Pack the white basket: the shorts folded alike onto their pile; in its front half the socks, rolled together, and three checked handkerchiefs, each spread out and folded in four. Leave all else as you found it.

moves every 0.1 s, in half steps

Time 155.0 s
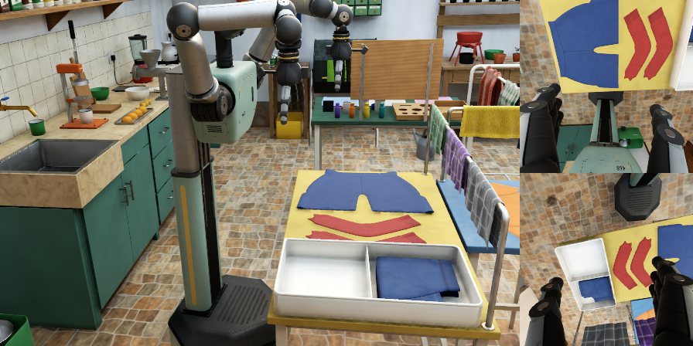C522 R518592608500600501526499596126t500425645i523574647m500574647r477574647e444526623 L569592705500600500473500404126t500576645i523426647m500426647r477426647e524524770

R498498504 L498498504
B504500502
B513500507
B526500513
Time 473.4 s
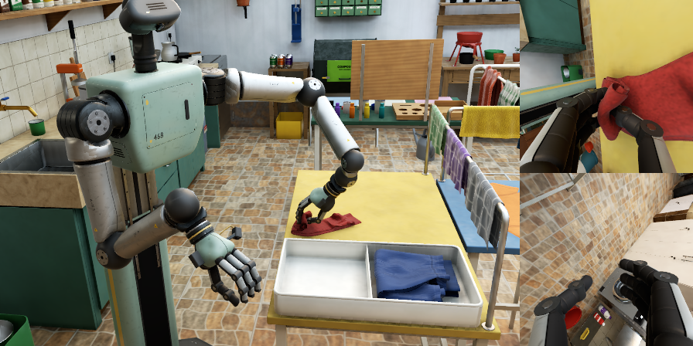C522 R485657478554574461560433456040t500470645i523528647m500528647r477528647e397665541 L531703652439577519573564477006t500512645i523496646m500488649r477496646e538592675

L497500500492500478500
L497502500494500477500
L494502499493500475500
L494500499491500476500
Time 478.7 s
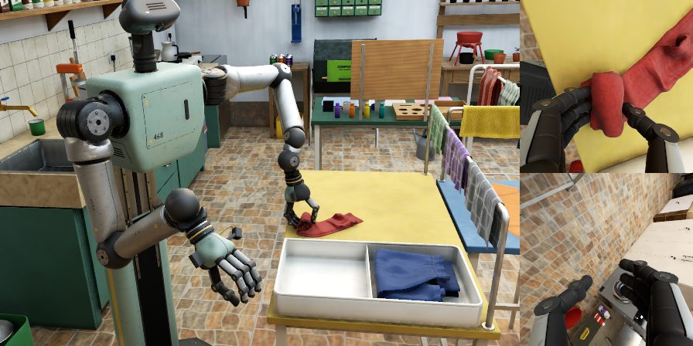C522 R485657477554574461560433456040t500470645i523528647m500528647r477528647e397665541 L532705651522597492592476468044t500531645i523470647m500470647r477470646e512587717

L485502507500504500500
L485502507500506500500
L484500505
L484500505500504500500
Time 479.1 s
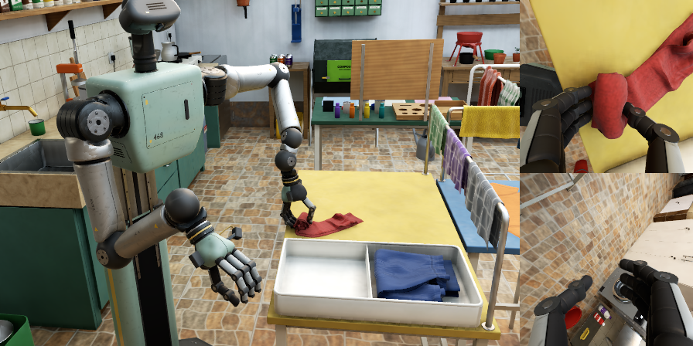C522 R485657477554574461560433456040t500470645i523528647m500528647r477528647e397665541 L529705653522597491590476464044t500531645i523470647m500470647r477470646e511587719

L485502507500506500500
L487502506
L487500506500504497500
L485500507500506497500
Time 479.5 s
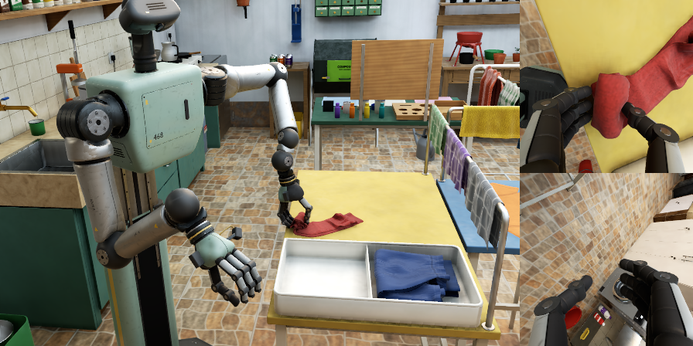C522 R485657477554574461560433456040t500470645i523528647m500528647r477528647e397665541 L526706654523597490589476461044t500531645i523470647m500470647r477470646e509586721

L484502505500504500500
L488500504500502500500
L494500502500502500500
hold
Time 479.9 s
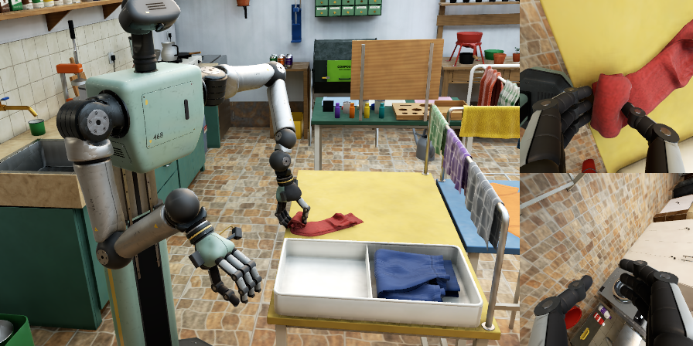C522 R485657477554574461560433456040t500470645i523528647m500528647r477528647e397665541 L525706655522597490588476459044t500531645i523470647m500470647r477470646e508586722

L497498500
hold
L497494500
L497484500
L496478501
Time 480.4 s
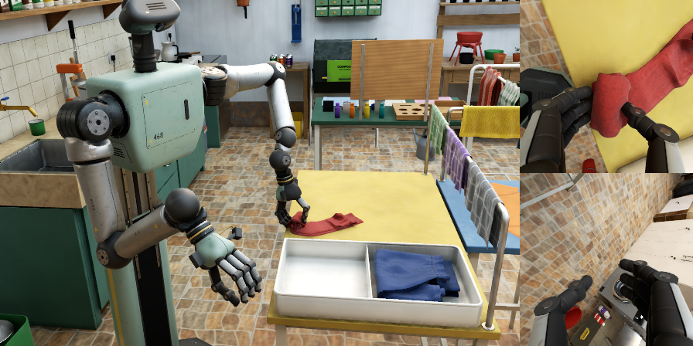C522 R485657477554574461560433456040t500470645i523528647m500528647r477528647e397665541 L525705655522597490588476459044t500531645i523470647m500470647r477470646e507586722

L496478501
L496480501
L493482501
L493486501
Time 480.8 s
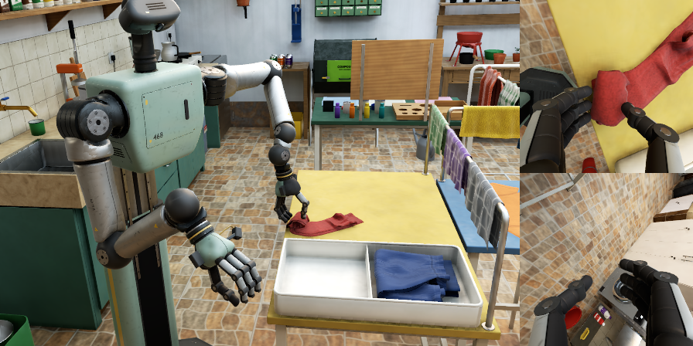C522 R485657477554574461560433456040t500470645i523528647m500528647r477528647e397665541 L524701655522597490588476459044t500531645i523470647m500470647r477470646e504585724

L491490502499498498500
L490492503497498497500
L487492506498500494500
L485492507498500494500
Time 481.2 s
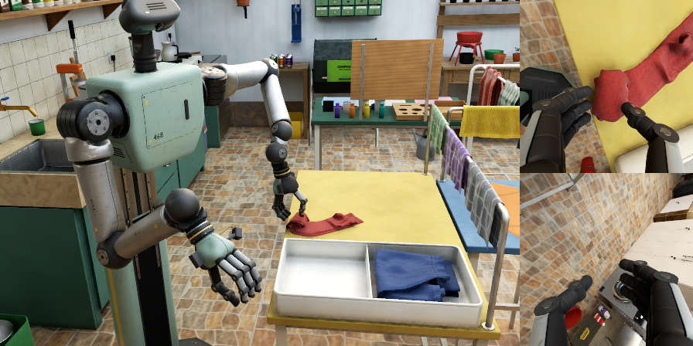C522 R485657477554575461560433456040t500470645i523528647m500528647r477528647e397665541 L522699656524596489588473460044t500531645i523470647m500470647r477470646e500584727

L482492507498498494500
L481494508498498494500e486488511
L478496508496500495500e485484507
L476496509498500494500
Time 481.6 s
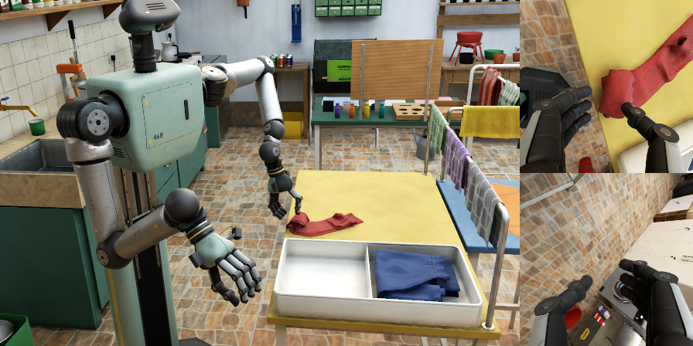C522 R485657477554574461560433456040t500470645i523528647m500528647r477528647e397665541 L519698658528595487587469461044t500531645i523470647m500470647r477470646e496581729

L476496509498498494500
L481496508
L491498505499500498500
hold
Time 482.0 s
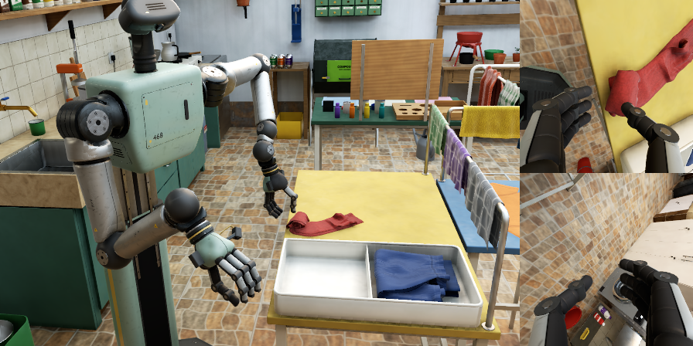C522 R485657477554574461560433456040t500470645i523528647m500528647r477528647e397665541 L515698659531594486586466462044t500531645i523470647m500470647r477470646e493579731

hold
L497498500
L502498499t500503500i500497500m500497500r500497500
L509498498500502500500t500507500i500493500m500493500r500493500
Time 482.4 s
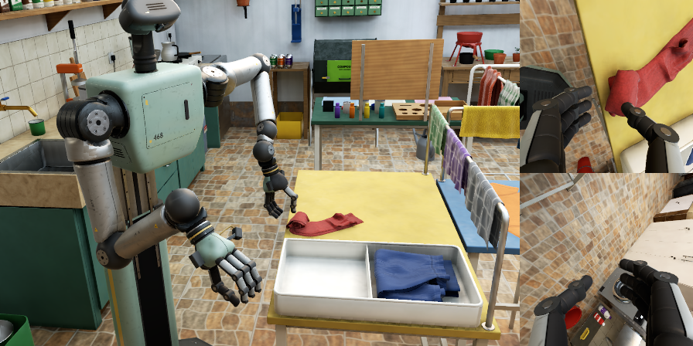C522 R485657477554574461560433456040t500470645i523528647m500528647r477528647e397665541 L516698659531594486586466462044t500532645i523470647m500470647r477470646e493580731

L515498496500504500500
L516500495502504499500
L516500495502504499500
L515500496501504502500
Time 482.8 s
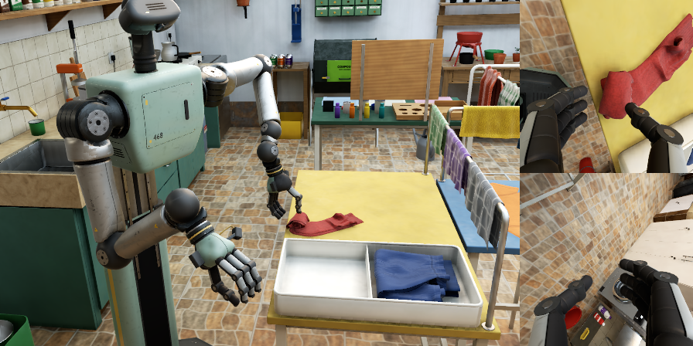C522 R485657477554574461560433456040t500470645i523528647m500528647r477528647e397665541 L520698658530594486585466459056t500538645i523464647m500464647r477464646e495580730

L512500496501504502500
L510502497500504500500
L510502497500504500500
L509502495500504500500
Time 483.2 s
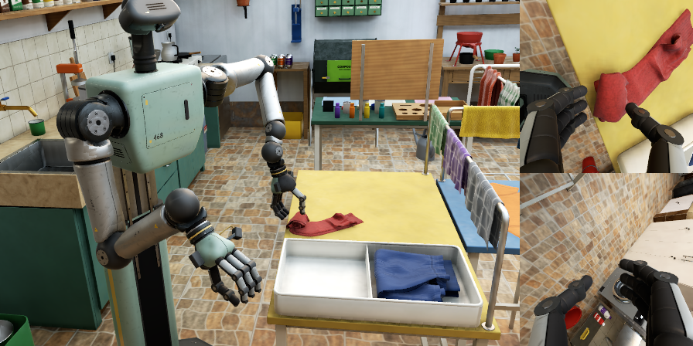C522 R485657477554574461560433456040t500470645i523528647m500528647r477528647e397665541 L522699658529594485584467457057t500538645i523464646m500464647r477463646e497581729

L509502495500504500500
L507502497500504500500
L505504496
L503508497
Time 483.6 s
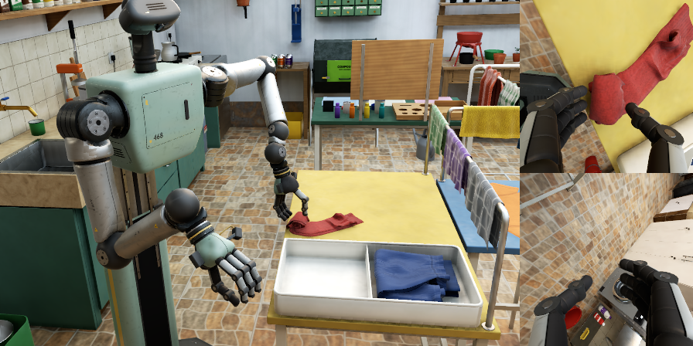C522 R485657477554574461560433456040t500470645i523528647m500528647r477528647e397665541 L525700657529595484583467455057t500538645i523464646m500464647r477463646e498582728

L503512497
L503514497
L500512497
L499504498
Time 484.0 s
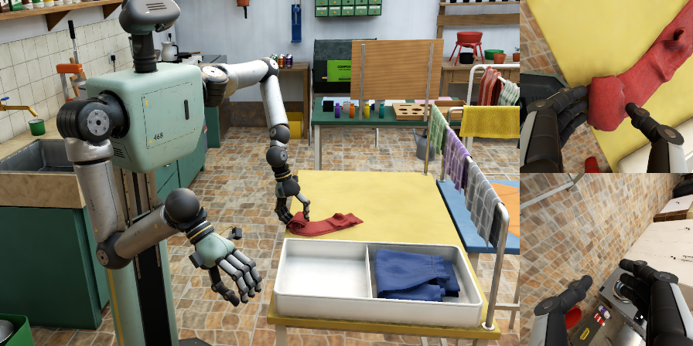C522 R485657477554574461560433456040t500470645i523528647m500528647r477528647e397665541 L526703656528595484583468455057t500538645i523464646m500464647r477463646e501583726

hold
hold
hold
L500498497505500509500t500496500i500503500m500503500r500503500
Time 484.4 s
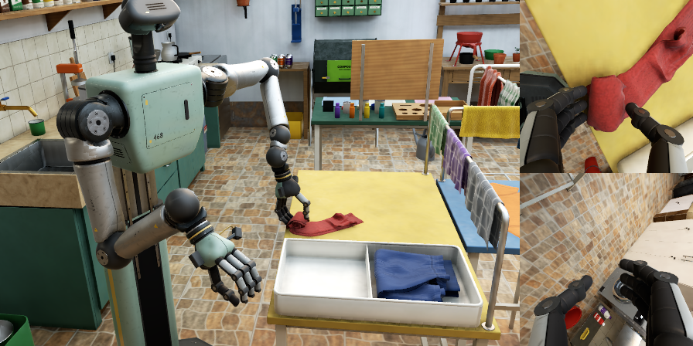C522 R485657477554574461560433456040t500470645i523528647m500528647r477528647e397665541 L526703656529595484583467455057t500538645i523464646m500464647r477463646e501583726

L503498495511500517500t500493500i500507500m500507500r500507500
L508496494511500520500t500490500i500510500m500510500r500510500
L506496495512500521500t500488500i500512500m500512500r500512500
L506496495512500521500t500497499i500501500m500501500r500501500
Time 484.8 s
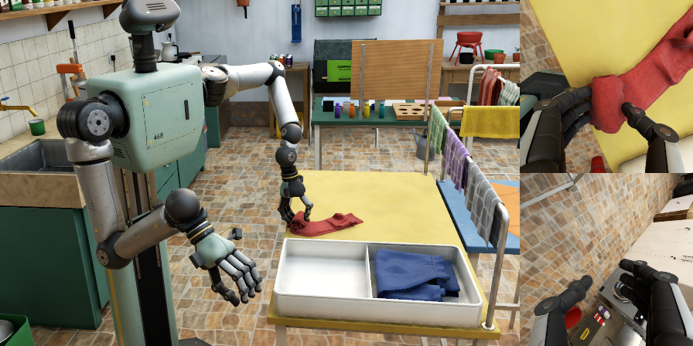C522 R485657477554575461560433456040t500470645i523528647m500528647r477528647e397665541 L527703655515599492586483453040t500530645i523472647m500472647r477472646e508585721

L506496495511500520500t500493498i500503499m500503499r500503499
L506498495512500518500t500490497i500505499m500505499r500504499
L506498495513500520500
L508498494511500520500
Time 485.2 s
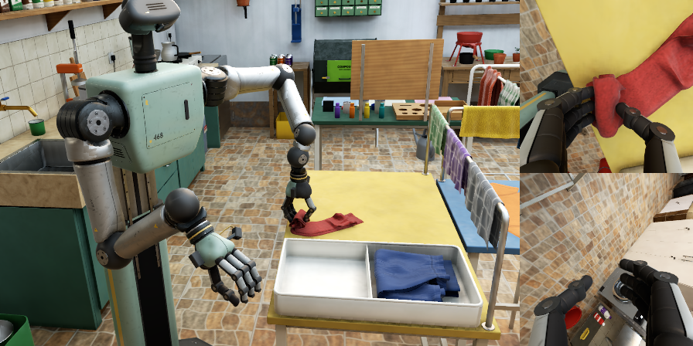C522 R485657477554574461560433456040t500470645i523528647m500528647r477528647e397665541 L529703655500600501588500452026t500521643i523477646m500477646r477476646e516588714

L508498494511500520500t500496500i500503500m500503500r500503500
L508498494512500521500t500496500i500503500m500503500r500503500
L508498494513500523500r500503500
L509500492514500524500t500498500i500502500m500502500
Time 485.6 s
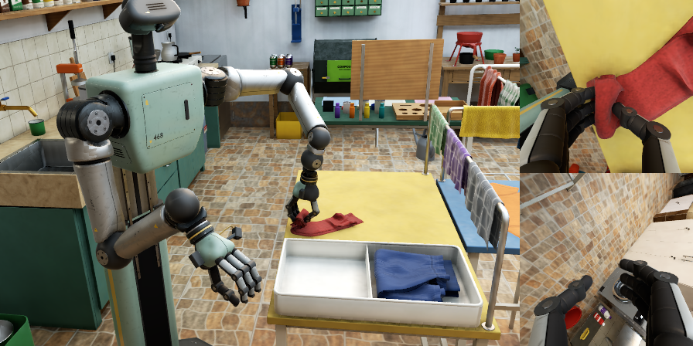C522 R485657477554574461560433456040t500470645i523528647m500528647r477528647e397665541 L530703654483598509586519453019t500517643i523481646m500480646r477480646e524590704

L509500492514500524500t500500501e540508437
L508498494513500523500t500502501e537506437
L505500496513500523500e534506434
L505500496514500524500t500502501r500500501
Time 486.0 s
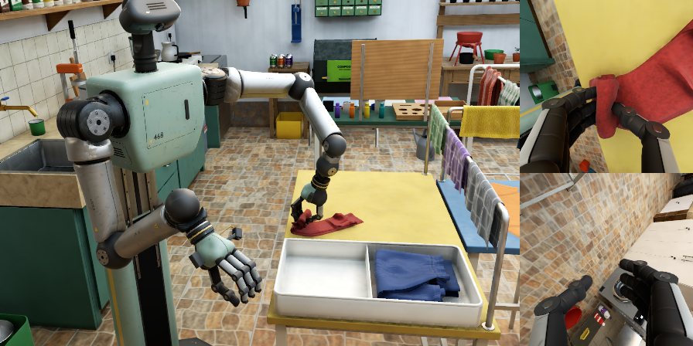C522 R485657477554575461560433456040t500470645i523528647m500528647r477528647e397665541 L532703653465592519581540456018t500517643i523481646m500481646r477481645e532592691

L506498495513500523500t500502501i500500501e533504423
L505500496513500523500t500502501i500499501m500500501e531500417
L506498495512502521500
L503498497508502514500e513504443
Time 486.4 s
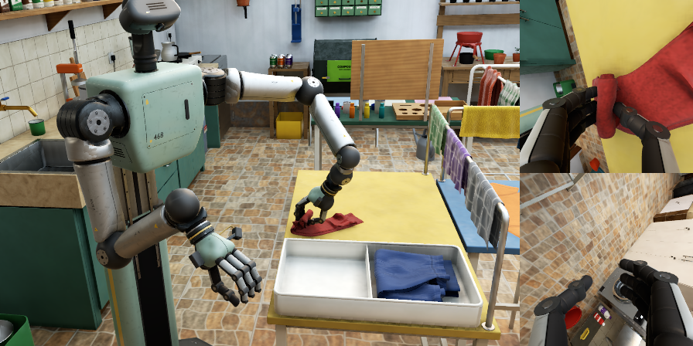C522 R485657477554574461560433456040t500470645i523528647m500528647r477528647e397665541 L534703652451583527573555460020t500519644i523481647m500481646r477480646e538593675

Li500501500
hold
hold
hold
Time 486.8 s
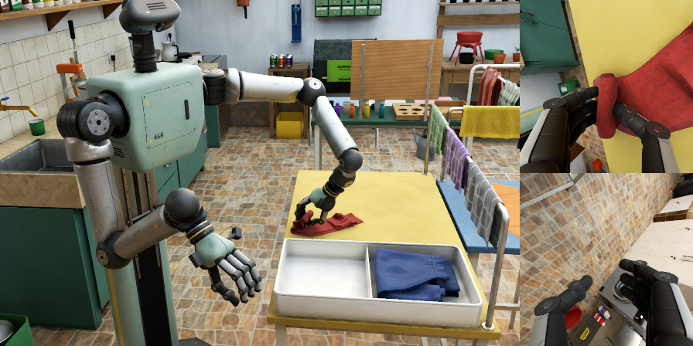C522 R485657478554574461560433457040t500470645i523528647m500528647r477528647e397665541 L534703652448581529571559461020t500519644i523481647m500481647r477480646e538593672

L502498496497498493500
L505498493493498488500t500504500i500497500m500497500r500498500
L505496496492498486500t500509501i500491500m500492500r500492500
L505496496493498485500t500513501i500488500m500488500r500489500
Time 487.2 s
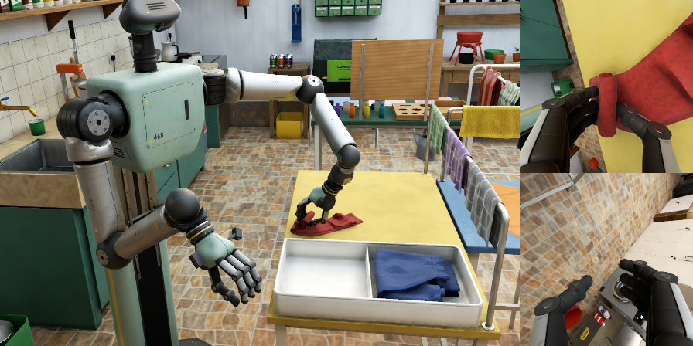C522 R485657477554575461560433456040t500470645i523528647m500528647r477528647e397665541 L535703651453584526574554460023t500521645i523480647m500480647r477480646e537591677

L507496497493498485500t500511500i500490500
L508496494492498486500
L508494494490498485500
L511494494491496482500r500499500
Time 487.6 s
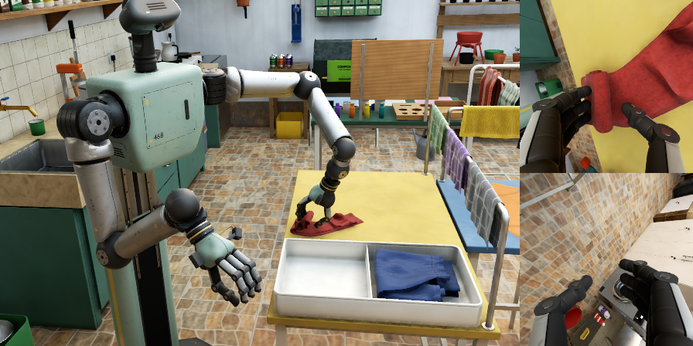C522 R485657477554575461560433456040t500470645i523528647m500528647r477528647e397665541 L538702650464591519581541458045t500532645i523469647m500469647r477470647e535589685

L509496495492494481500
L511496494492494481500
L509496495491494479500
L509496495491494479500
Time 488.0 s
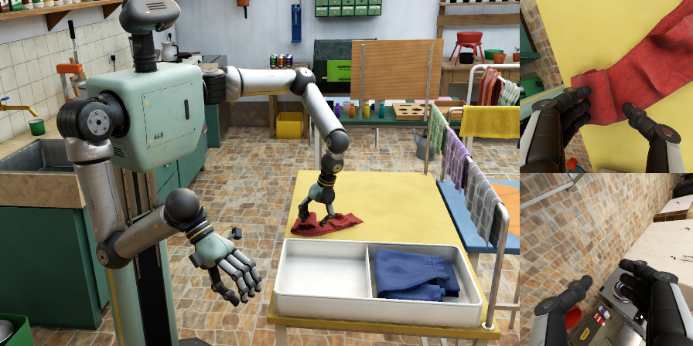C522 R485657477554574461560433456040t500470645i523528647m500528647r477528647e397665541 L541702649477597511588525460046t500533645i523469647m500469647r477469647e531587693

L509494498489494480500
L509494498489494480500
L507496497491494479500
L506496498492494481500
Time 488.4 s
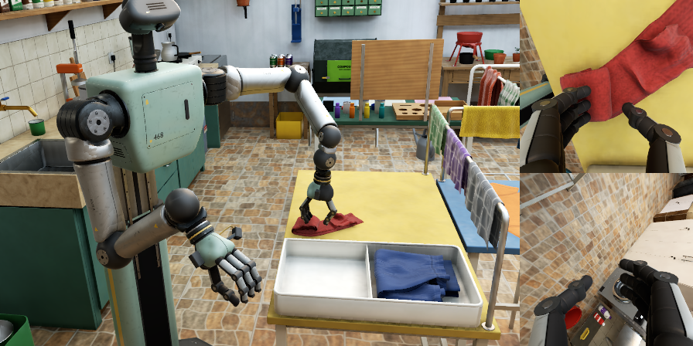C522 R485657477554574461560433456040t500470645i523528647m500528647r477528647e397665541 L544701648492600503592509463046t500533645i523469647m500469647r477469647e527586701

L506496498493494482500
L506496498495492484500
L507496499495492484500
L506496501495492484500
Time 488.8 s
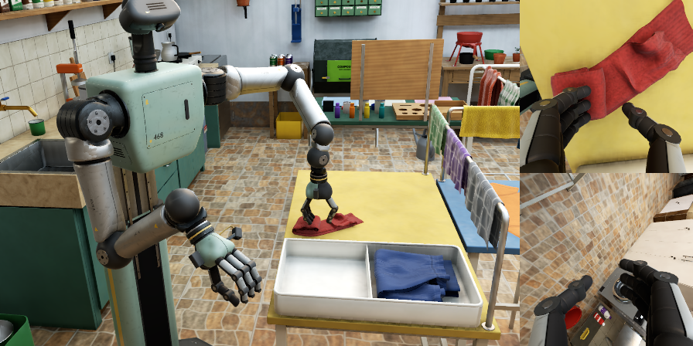C522 R485657477554574461560433456040t500470645i523528647m500528647r477528647e397665541 L546701648505600499595495468046t500533645i523469647m500469647r477469647e523586706

L504496499495492484500
L506498501495492484500
L507498499495492484500
L506496501496492485500
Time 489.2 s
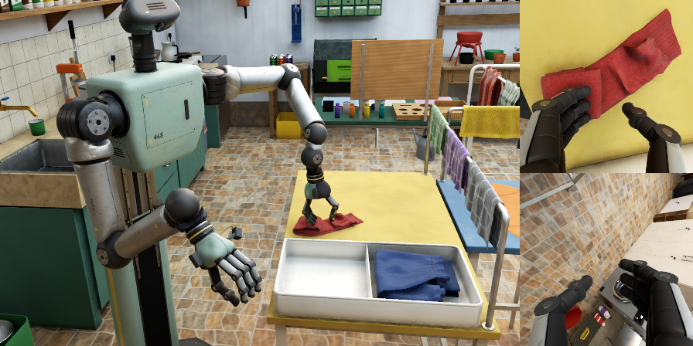C522 R485657477554574461560433456040t500470645i523528647m500528647r477528647e397665541 L548701647517598496595482474046t500533645i523469647m500469647r477469647e520586710

L504496499497494484500
L504496499495494484500
L502498499497496490500
hold
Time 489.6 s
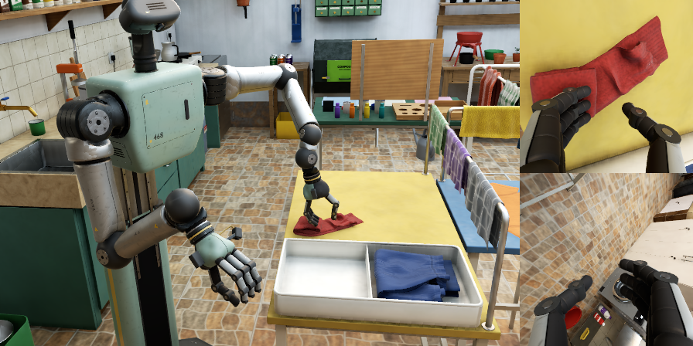C522 R485657477554574461560433456040t500470645i523528647m500528647r477528647e397665541 L550700647527596494594472479046t500533645i523469647m500469647r477469647e518587712

L497498500
hold
hold
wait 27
L504480502500494500500
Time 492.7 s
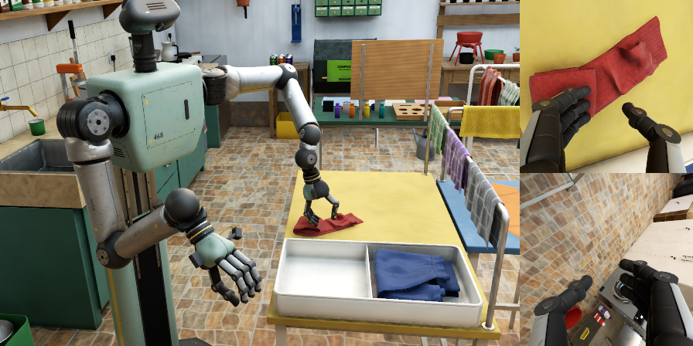C522 R485657477554574461560433456040t500470645i523528647m500528647r477528647e397665541 L550700647527596494594472479046t500533645i523469647m500469647r477469647e518587712

L509466505498488501500
L513474507498484501500
L518488509500484500500
L526496510500486497500
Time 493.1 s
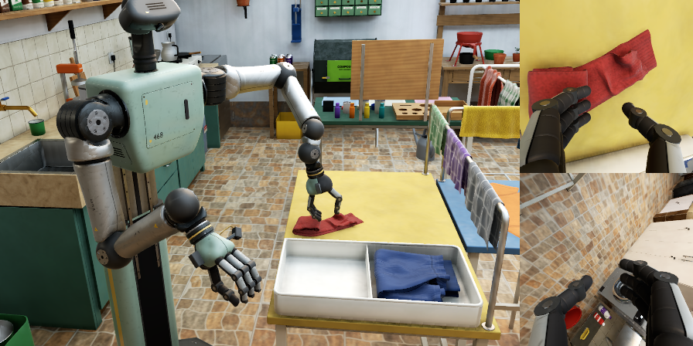C522 R485657477554574461560433456040t500470645i523528647m500528647r477528647e397665541 L553696649527596496596473489046t500533645i523469647m500469647r477469647e517586713

L531498513500484497500
L534498517502484499500
L539498520502484499500
L543498519500484497500
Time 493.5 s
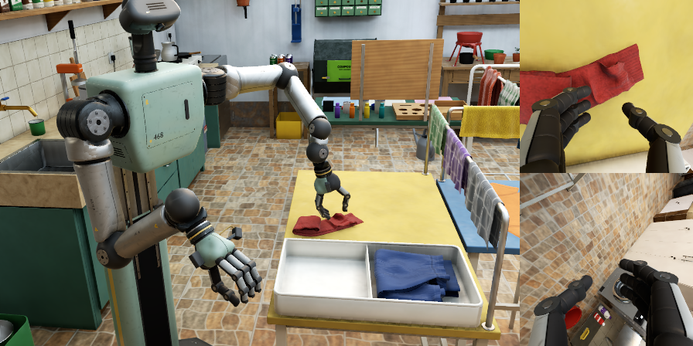C522 R485657477554574461560433456040t500470645i523528647m500528647r477528647e397665541 L561696653528596500596472500046t500533645i523469647m500469647r477469647e518586712

L542498520499484498500
L541498519499484498500
L539498517502484499500
L535498518502486499500e514496486
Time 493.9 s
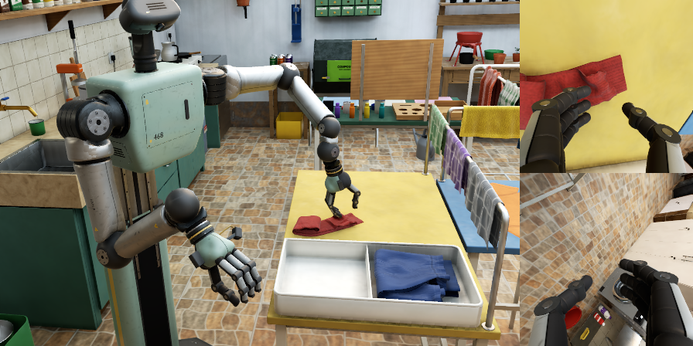C522 R485657477554574461560433456040t500470645i523528647m500528647r477528647e397665541 L571696657529596504595471512046t500533645i523469647m500469647r477469647e520586710

L531498516500486497500e513494484
L526498513500484497500e512498486
L519498511500484497500
L509502508502486499500
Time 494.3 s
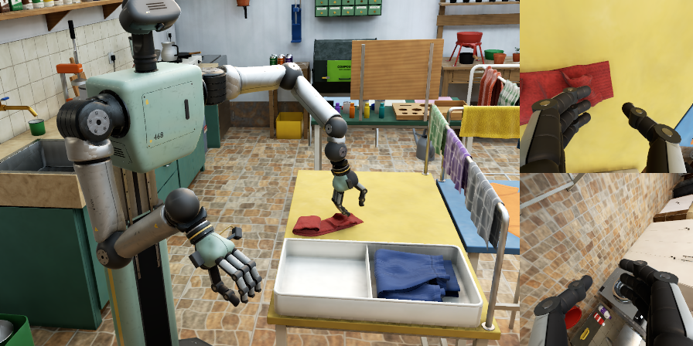C522 R485657477554574461560433456040t500470645i523528647m500528647r477528647e397665541 L577696660530595507592470523046t500533645i523469647m500469647r477469647e522585707

L504508505502488499500
L500524503500488500500
L496532501500490500500
L496522501
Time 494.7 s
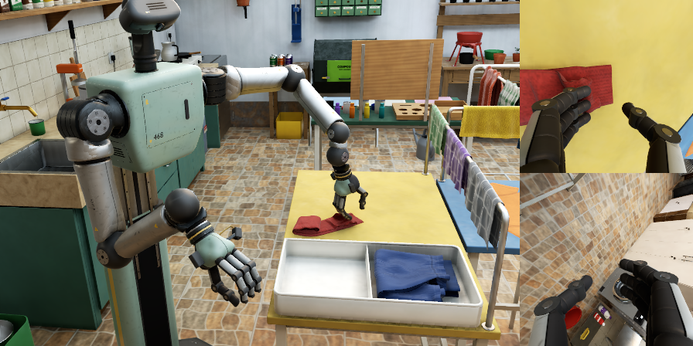C522 R485657477554575461560433456040t500470645i523528647m500528647r477528647e397665541 L578701661529595510590470531046t500533645i523469647m500469647r477469647e524587704

hold
L497498500
hold
hold
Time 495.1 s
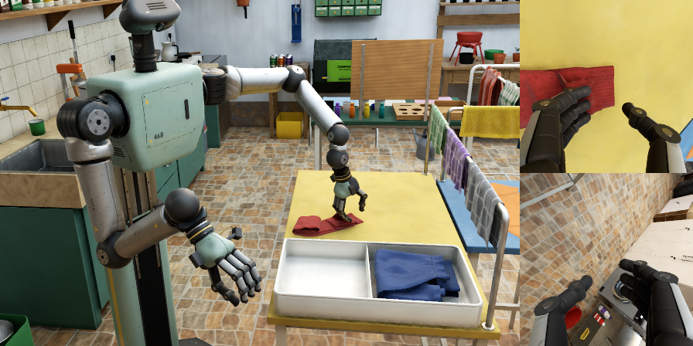C522 R485657477554574461560433456040t500470645i523528647m500528647r477528647e397665541 L578702661529595510590469532046t500533645i523469647m500469647r477469647e525587704

L497502500
L497506500
L499506498
L499506498499500498500
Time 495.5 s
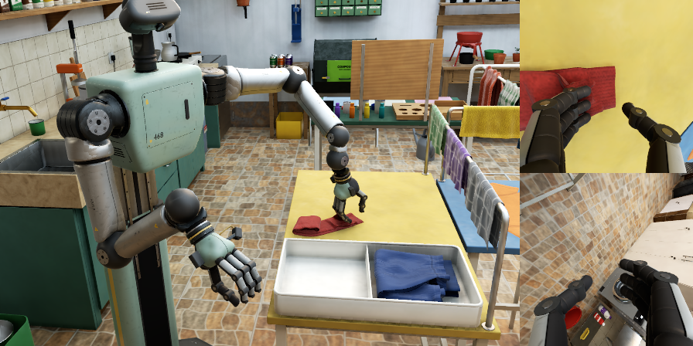C522 R485657477554574461560433456040t500470645i523528647m500528647r477528647e397665541 L578704661529595510590470531046t500533645i523469647m500469647r477469647e525588703

L497506500
L497506500
L497506500
L497508500
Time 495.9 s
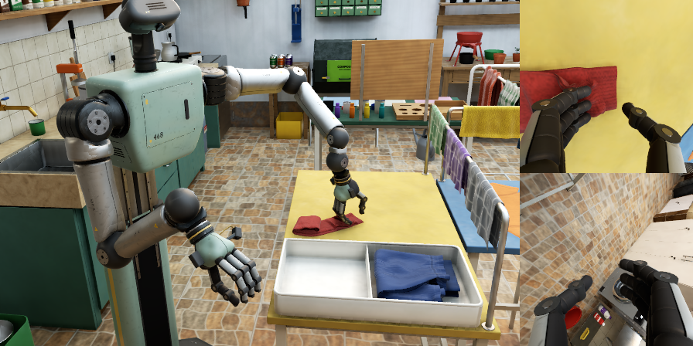C522 R485657477554574461560433456040t500470645i523528647m500528647r477528647e397665541 L578705661529595510590469532045t500533645i523469646m500470646r477469647e525588703

L497498500
hold
Lm500497500
Lm500497500
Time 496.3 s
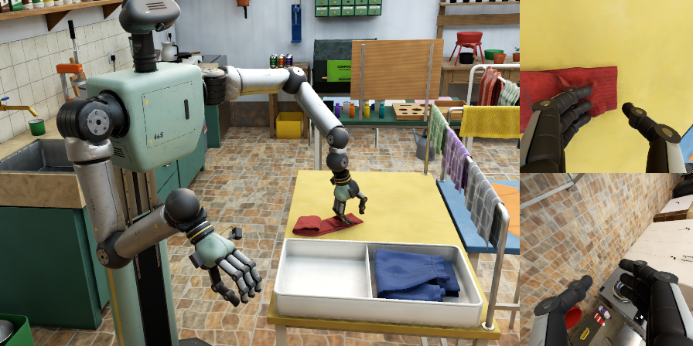C522 R485657477554574461560433456040t500470645i523528647m500528647r477528647e397665541 L578705661529595510590469532045t500533645i523470646m500470646r477469646e525588703

Li500498500
Lm500497501
L500498500
L508498501
L517498502502502499500i500499501
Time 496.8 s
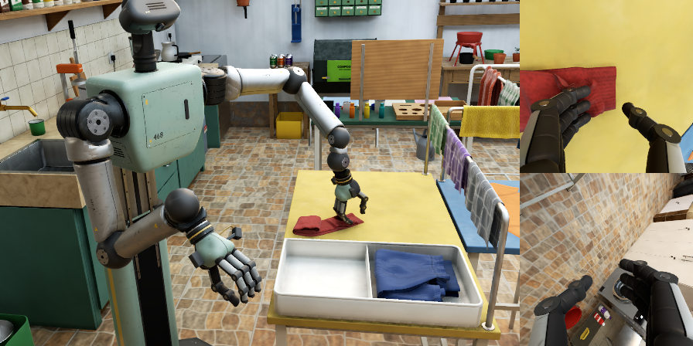C522 R485657477554574461560433456040t500470645i523528647m500528647r477528647e397665541 L579705661529595510590469531047t500533645i523468646m500468646r477469646e525588703

L520498502m500498501
L520498502500502500500
L520496502
L521496501499502498500
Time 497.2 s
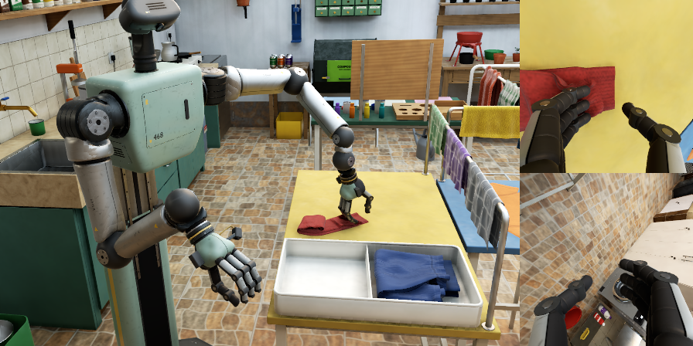C522 R485657477554574461560433456040t500470645i523528647m500528647r477528647e397665541 L584704662529595509590470530048t500533645i523468647m500467647r477469646e527588701

L521496501i500501499m500500501
L520496502502502499500m500501500
L520496502502502499500
L520496502
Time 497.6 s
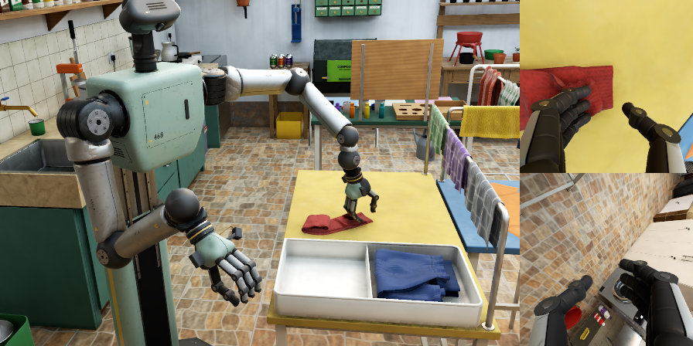C522 R485657477554574461560433456040t500470645i523528647m500528647r477528647e397665541 L589704662529595509591469529048t500533645i523469646m500468647r477469646e528589699

L520494502500502500500m500501499
L520496502
L520498502500502497500
L520500502500502497500
